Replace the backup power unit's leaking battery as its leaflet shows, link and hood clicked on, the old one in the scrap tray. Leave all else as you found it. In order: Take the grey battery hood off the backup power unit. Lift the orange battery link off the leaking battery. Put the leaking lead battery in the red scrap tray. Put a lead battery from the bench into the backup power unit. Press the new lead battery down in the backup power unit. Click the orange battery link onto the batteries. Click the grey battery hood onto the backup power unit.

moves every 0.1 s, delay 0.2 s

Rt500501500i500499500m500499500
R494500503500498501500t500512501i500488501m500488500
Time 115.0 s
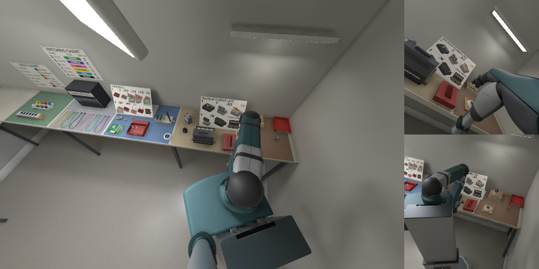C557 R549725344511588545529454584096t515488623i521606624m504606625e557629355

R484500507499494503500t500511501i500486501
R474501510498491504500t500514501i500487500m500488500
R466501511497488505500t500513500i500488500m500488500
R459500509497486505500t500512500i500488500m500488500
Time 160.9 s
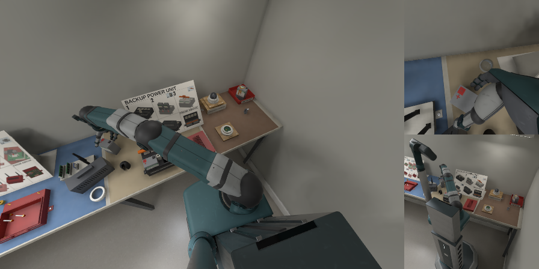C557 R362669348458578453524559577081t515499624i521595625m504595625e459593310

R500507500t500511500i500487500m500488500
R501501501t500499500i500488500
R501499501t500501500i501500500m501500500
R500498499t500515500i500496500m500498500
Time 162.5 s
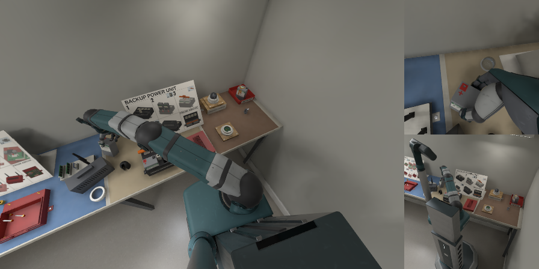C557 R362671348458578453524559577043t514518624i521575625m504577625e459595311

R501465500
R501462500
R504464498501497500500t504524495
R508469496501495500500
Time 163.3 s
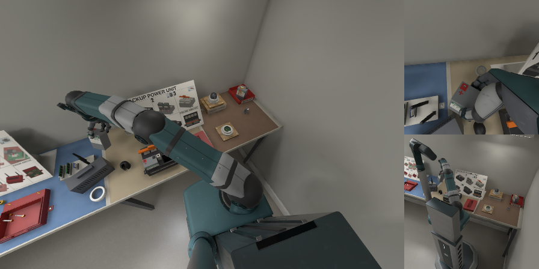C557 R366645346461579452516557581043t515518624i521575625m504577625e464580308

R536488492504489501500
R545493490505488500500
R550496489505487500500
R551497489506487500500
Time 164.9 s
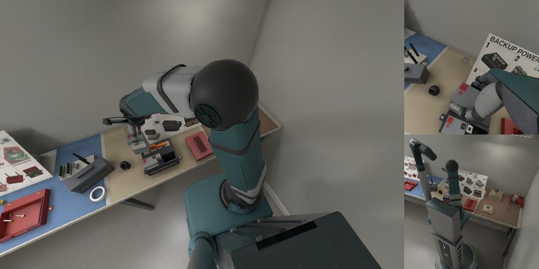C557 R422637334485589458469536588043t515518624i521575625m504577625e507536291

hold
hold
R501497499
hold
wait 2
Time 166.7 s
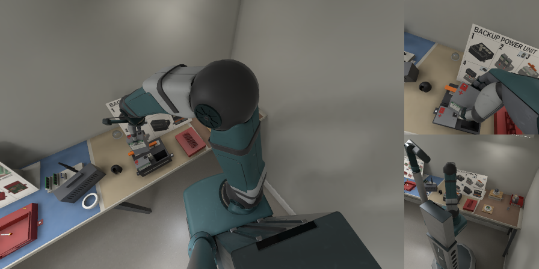C557 R422637334484589458469536588043t515518624i521575625m504576625e507536291

hold
hold
R502498500
R509497499502497500500
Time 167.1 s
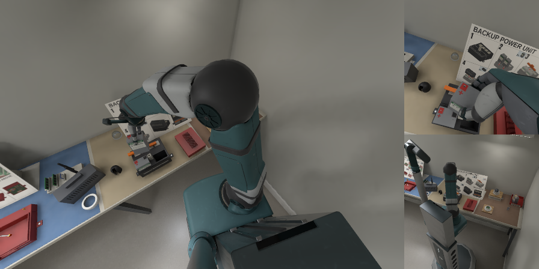C557 R422637334484589458469536588043t515518624i521575625m504576625e507536291

R518497497504494501500
R527497495507491502500
R532497493508488501500
R530499494508489500500
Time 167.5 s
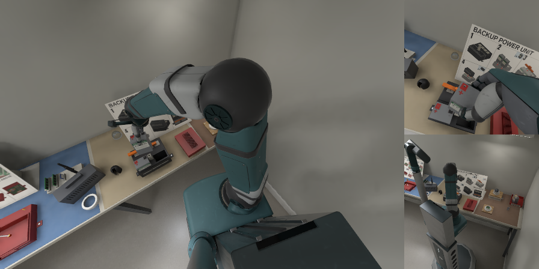C557 R428637333486591461464532588043t515518624i521575625m504576625e511535289

R524503496506492500500
R516511497504495500500
R509519498502497500500
R504525500
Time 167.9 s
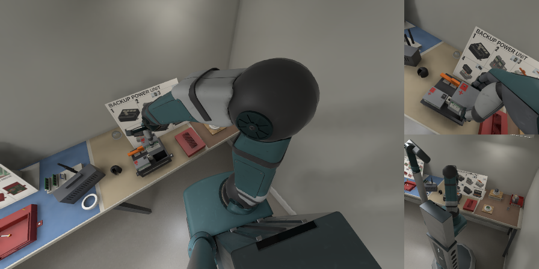C557 R440640331490595470450522584043t515518624i521575625m504576625e520532283

R501526500
R500520500
R501513500
R501505500
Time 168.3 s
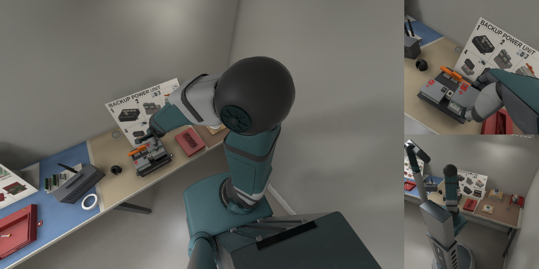C557 R441650331491595470450521584043t515518624i521575625m504576625e516533287

hold
hold
hold
R500499500
R499501500501499500500
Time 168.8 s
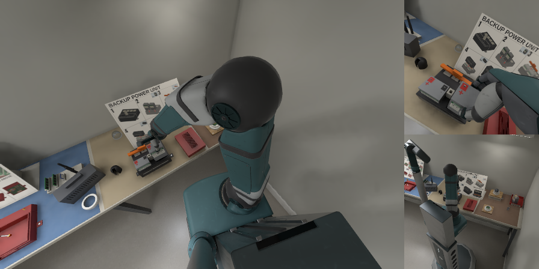C557 R441653331491595470450521584043t516518624i521575625m504576625e513534289

R498502499501498500500
R498503499
R499503499
R500503499
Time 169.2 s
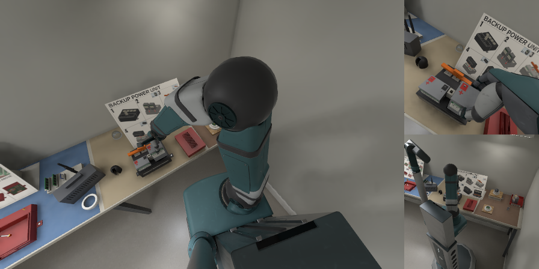C557 R440654331491595471448520583043t516518624i521575625m504576625e512534289

R500503500
R500503500t501525494
R501503501
R502503500501499500500
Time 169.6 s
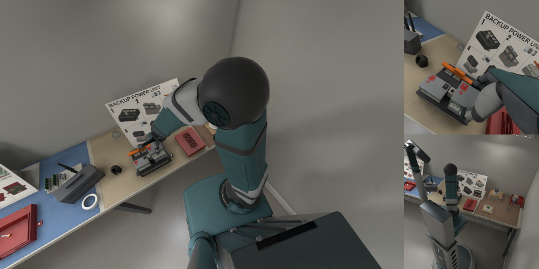C557 R440657331491595471448521583043t516518624i521575625m504576625e510535290

R501502500
R501499500500500500500
hold
hold
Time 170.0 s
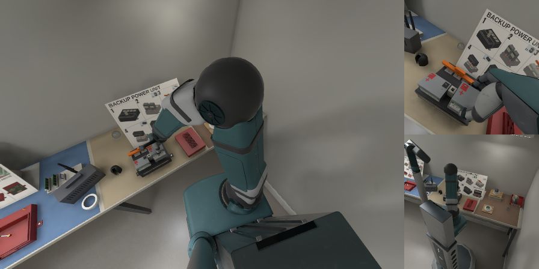C557 R440659331492595472447520583043t515518624i521575625m504576625e509535291

R500498500
R500500501
R501504501
R501510500
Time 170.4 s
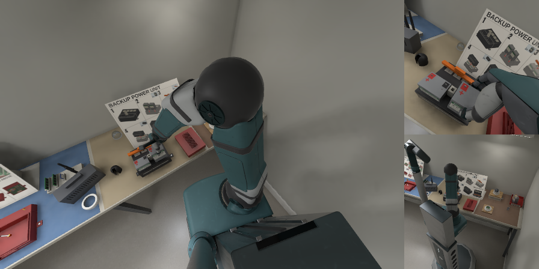C557 R440659331491595471448520583043t515518624i521575625m504576625e509535291

R501515500
R501517500
R500516500
R501512500
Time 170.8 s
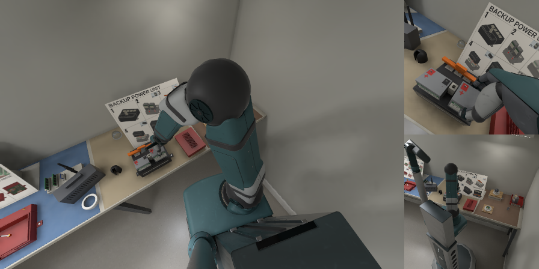C557 R440665331492595471448520583043t515518624i521575625m504576625e506537294

R501509500
R501507500500500501500t501513498i500490498m500495499
R501504500t499500500i500499500m500499500
R500500500t500498500i500502500m500502500
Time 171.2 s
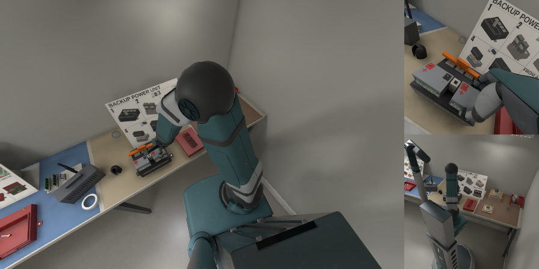C557 R440671331491595472448520583043t515517624i521575625m504576625e500540298

R500500500500500500500t500497500i500504500m500505500
Rt500491500i500511500m500512500
Rt501490500m500513500
Rt501493500
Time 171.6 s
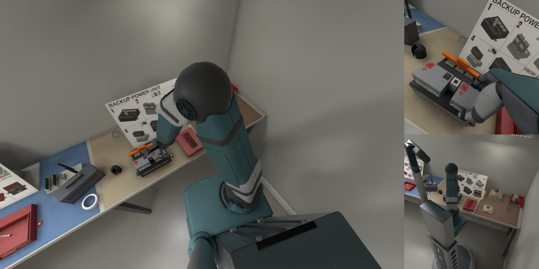C557 R440671331491596472448519583053t514512624i521580626m504580625e500540298

Rt501498500i500502500m501501500
R501498500t500501500m501497500
R501490500
R500480500
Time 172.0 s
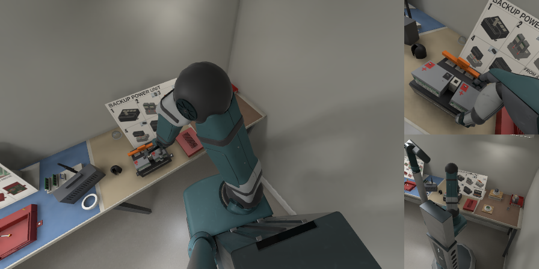C557 R440671331491596472448519583067t515506624i521586626m504589625e500540298

R499474500
R497473501500500501500t500506500i500495500m500494500
R491479503501500502500t500512500i500489500m500488500
R484487506502501504500i500489500m500488500
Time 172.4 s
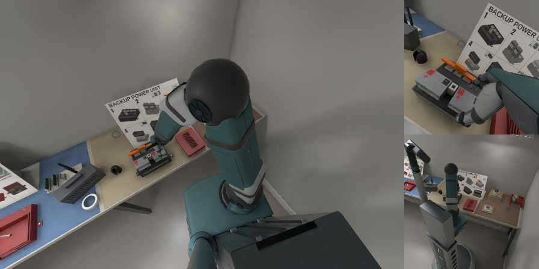C557 R440663331490596472448519583064t515507624i521586626m504586625e505537294

R475495510503502507500t500510500i500488500m500488500
R467499513503502509500t500510500i500494500m500495500
R463500515504502510500i500494500m500495500
R464501515504502511500t500503500i500496500m500497500
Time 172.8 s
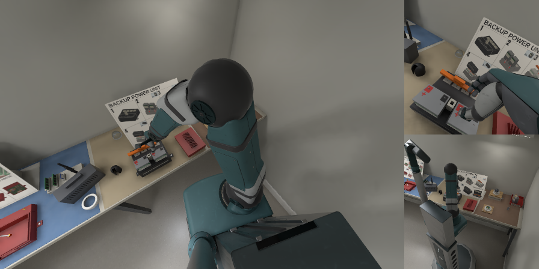C557 R431658335482595475448512584037t515520625i521573626m504572625e506537293

R472504511503502509500t500502499i500496499m500499500
R481506507502501506500t501512497i500491498m500496499
R490507504t500505499i500496499m500499500
R497507502t501511498i500493499m500496499
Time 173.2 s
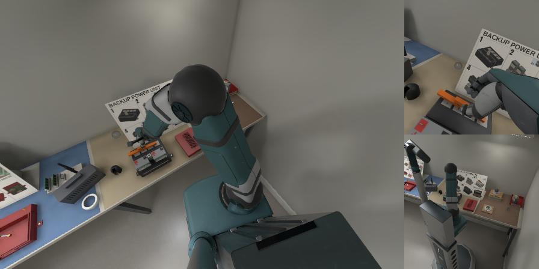C557 R416659341469593480449501586024t516528624i521565625m505568625e496542298

R500504500500501501500t499494501i500504501m500501500
hold
R501500500500500500500t499492502
Rm500500501
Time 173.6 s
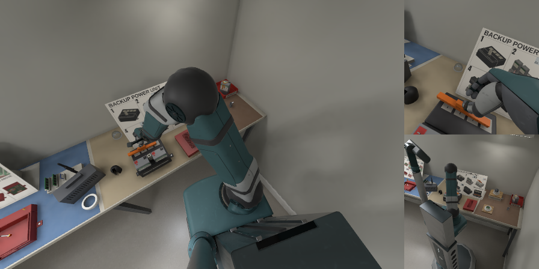C557 R415661341467592481450500586018t516532623i521563625m505566625e495543299

R500502500
R500509499
R500515498t500507500i500496500m500495500
R499517499m500494500
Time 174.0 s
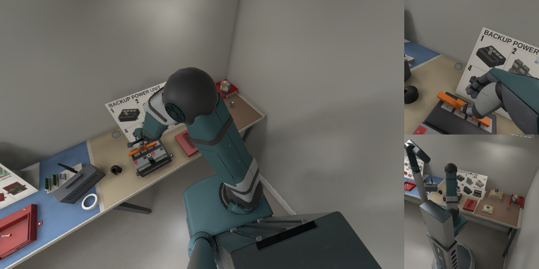C557 R415662341467592481449500586026t515526625i521567625m505567626e494544299

R500515500t500506500i500495500m500494500
R500508500t500506500i500495500m500494500
Rt500505500i500495500m500495500
Ri500495500
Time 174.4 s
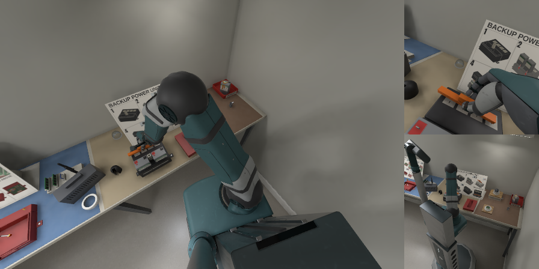C557 R415669341467592480449500586014t515533625i521562625m505561626e490547302

Rt500505498i500498499m500499499
Rt501510496i500496498m500498498
Rt501514495i500494497m500496497
Rt501512496
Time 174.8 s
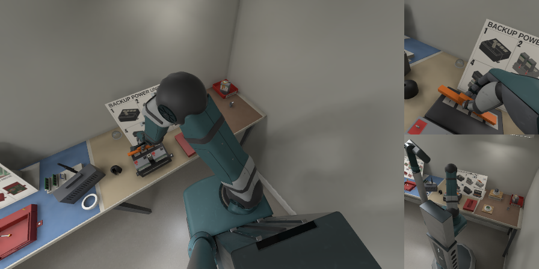C557 R415669341467592480449500586009t515536624i521559625m505559626e490547302

Ri499492497m500495498
Rt501512496
hold
R500498500
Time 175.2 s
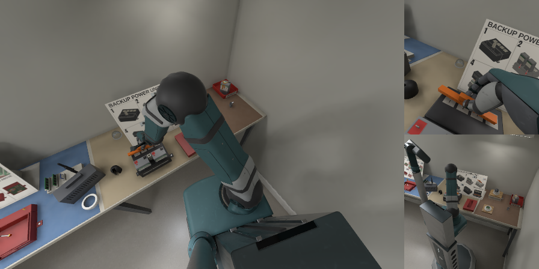C557 R415669341467592480449500586007t515536624i521559625m504559625e490547302

R500487500
R501475500
R504467497501499500500
R507464493
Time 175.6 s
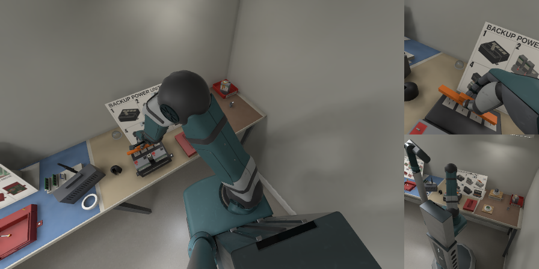C557 R415663341467592480449500586007t515536624i520559625m504558625e493544300

R512471488501498500500
R517481483501498500500
R522489478502497500500
R525496474502496500500
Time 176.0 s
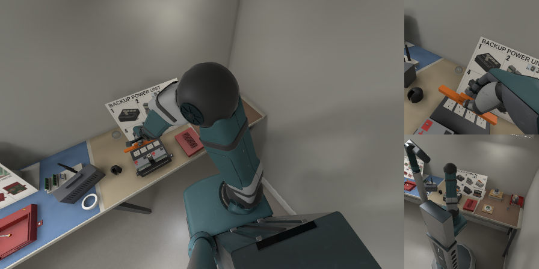C557 R419652337467593481447498585007t515536624i520559625m504558625e502539294

R521504478501496500500
R514509485501498500500
R506512493
R501512498500499499500
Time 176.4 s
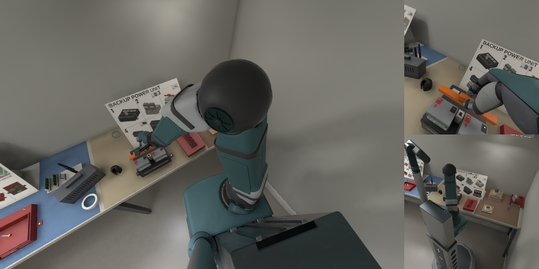C557 R428651328468593482443496582007t515536624i520559625m504558625e510534288

R500508499
hold
hold
hold
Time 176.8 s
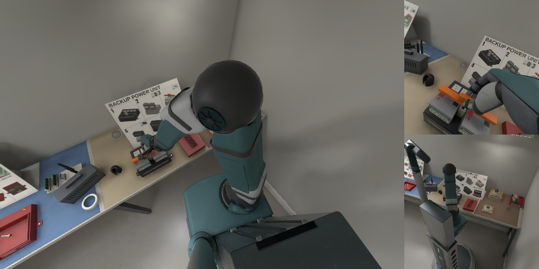C557 R430655326469593482442496582007t515536624i520559625m504558625e508535289

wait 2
R500501501
R499503501501499500500
R499505501501499499500t500512496
R500505500
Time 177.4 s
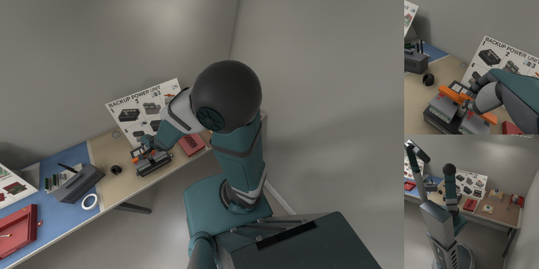C557 R429655327469593482442496582007t515536624i520559625m504558625e508535289

R500505500500500500500
R500505500
R500505500
R500505500
